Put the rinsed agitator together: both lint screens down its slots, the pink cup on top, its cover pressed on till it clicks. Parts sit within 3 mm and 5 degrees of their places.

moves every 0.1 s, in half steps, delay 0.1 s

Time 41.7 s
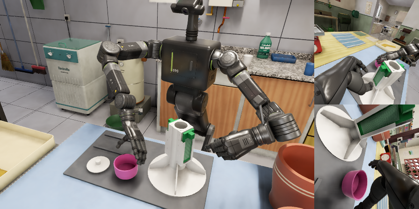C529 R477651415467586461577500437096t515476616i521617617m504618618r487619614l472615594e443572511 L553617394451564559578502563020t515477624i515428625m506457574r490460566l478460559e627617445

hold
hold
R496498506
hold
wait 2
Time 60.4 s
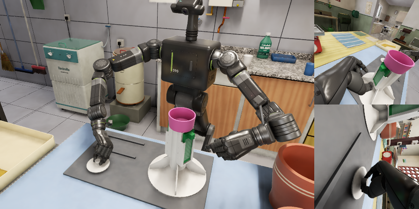C529 R441670426466577446585500447009t515529624i515561625m506544571r490540563l479539557e428601534 L553617394451564559578502563020t515477624i515428625m506457574r490460566l478460559e626617445

R507460501t501513496i502488496m500500497r500500497l500500498e492460497
R511450500t501509498i501492498m500500497r500500497l500500498
R515450500m500500497l500500498
R516460502m500500497r500501498l500501498
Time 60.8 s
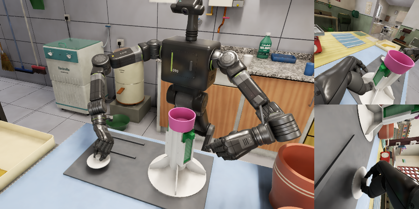C529 R442662425465577446585500447009t515529624i515562625m507544567r490540559l479540553e427595534 L553617394451564559578502563020t515477624i515428625m506457574r490460566l478460559e626617445

R512472502m500500497r500501498
R507484501
Rm500501498r499501499l500501499
hold
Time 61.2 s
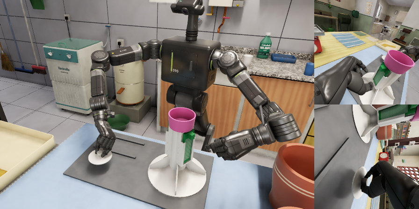C529 R445657425465577446585501447009t515529624i515562625m507544564r491541557l479541552e426590533 L553617394451564559578502563020t515477624i515428625m506457574r490460566l478460559e627617445

hold
R503484503r500502499
R510466502
R520440501
R530422500e500434496
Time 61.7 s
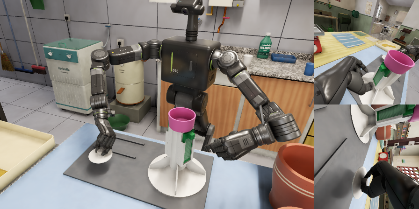C529 R445654425466577446585500447010t515529624i515562625m507545563r490543556l478542551e426587533 L553617394451564559578502563020t515477624i515428625m506457574r490460566l478460559e627617445

R540406498
R549398497
R556400499
R558400498e514436492
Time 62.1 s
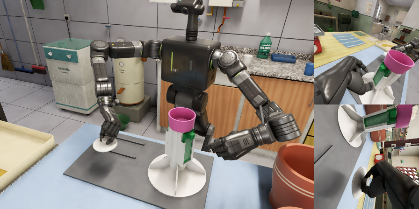C529 R452639424466576446585500447010t515529624i515562625m507545563r490543556l478542551e426574532 L553617394451564559578502563020t515477624i515428625m506457574r490460566l478460559e627617445

R558404498500494500500e515448489
R559404497500488500500e515460489
R564406497499482498500e513470490
R568410498499478498500e517472484
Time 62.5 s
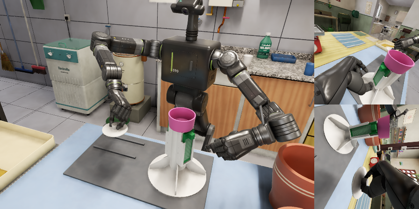C529 R465617423467576444587501450010t515529624i515562625m507545563r490543556l478542551e429563531 L553617394451564559578502563020t515477624i515428625m506457574r490460566l478460559e626617445

R572414496497476499500
R574418495498476501500
R580424495500478500500
R585428495499478498500
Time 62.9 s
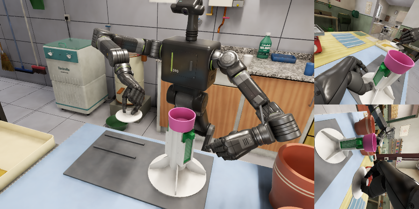C529 R480600422477576439594500465010t515529624i515562625m507545563r490543556l478542551e433558527 L553617394451564559578502563020t515477624i515428625m506457574r490460566l478460559e626617445

R591436495499478498500e538480461
R593446494498478501500e543482456
R598458492498476501500e547488452
R603474492499476498500e550496449
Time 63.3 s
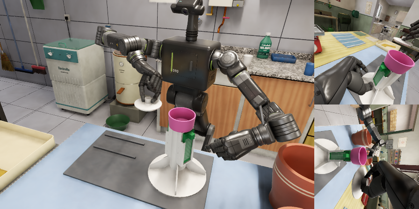C529 R499587420487576436598500479010t515529624i515562625m507545563r490543556l478542551e440554519 L553617394451564559578502563020t515477624i515428625m506457574r490460566l478460559e626617445

R598494492499480498500
R588510494497482499500
R570522497497486499500
R549528499499490498500
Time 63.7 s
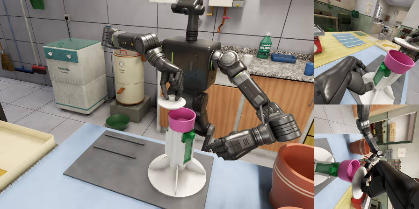C529 R520585418497576435600499494010t515529624i515562625m507545563r490543556l478542551e450554510 L553617394451564559578502563020t515477624i515428625m506457574r490460566l478460559e626617445

R529524501500494500500
R516518502
R506508504
R502504504
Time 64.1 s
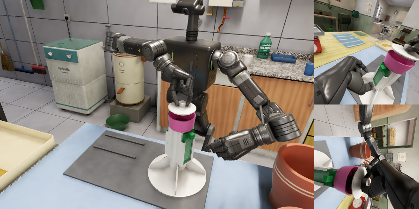C529 R527590417500576435600499499010t515529624i515562626m507545563r490543556l478542551e453557506 L553617394451564559578502563020t515477624i515428625m506457574r490460566l478460559e626617445

hold
hold
hold
R499508503
R499518503
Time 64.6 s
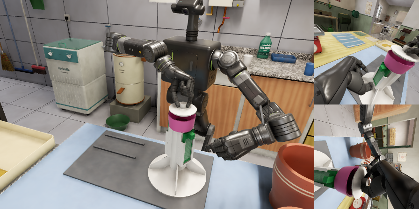C529 R528591417500576435600499499010t515529624i515562626m507545563r490543556l478542551e453558506 L553617394451564559578502563020t515477624i515428625m506457574r490460566l478460559e626617445

R499522503501500502500e503504497
R499518503e503504497
R499514503e503504497
R500518504e501506497
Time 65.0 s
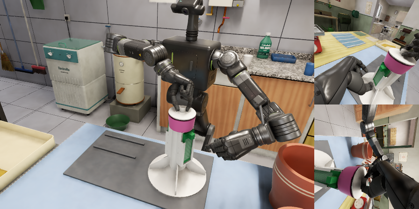C529 R528595417500576435600500499010t515529624i515562626m507545563r490543556l478542551e453559505 L553617394451564559578502563020t515477624i515428625m506457574r490460566l478460559e626617445

R497518503
R497526503t502511497i502488496
Rt503513496i502486495
Rt502515496i503484495
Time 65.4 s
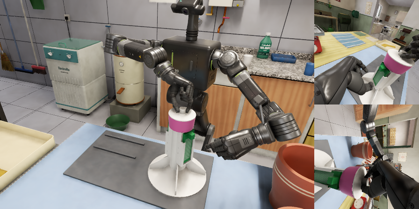C529 R528597417500575434600499499010t514529624i515562625m507545563r490543556l478542551e453560506 L553617395451564559578502563020t515477624i515428625m506457574r490460566l478460559e626617445

Rt502517495i503482494
Rt503519494i504480493
Rt503520494i504479492
R499516503i504478492
R499504503
R499498503t501510498i502489497
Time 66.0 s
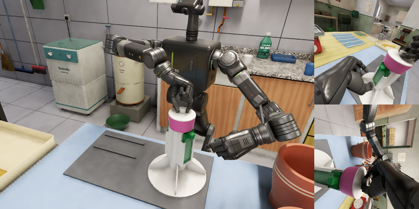C529 R528597417501575433600499499009t514529624i515562625m507545563r490543556l478542551e452560506 L553617395451564559578502563020t515477624i515428625m506457574r490460566l478460559e626617445

Rt499500500i500501500
Rt499499500
Rt500499500i500502500
R499498503t500498500i500502500
